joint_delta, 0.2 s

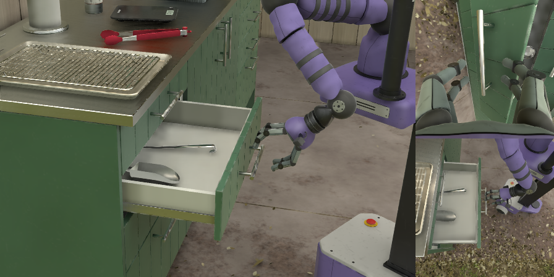R joints -61 74 47 127 -122 92 162, 130 436 690, 63 39 -67, 57 36 74, 65, tips 19 -41 147, 18 40 147, -18 40 147, -18 -40 147. Torso joints 468. Camera -850 1670 1495, 63 -64 -44, -70 -71 2

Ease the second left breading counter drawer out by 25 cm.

R521463546528547480480505t500498500i500503500m500503500r500497500
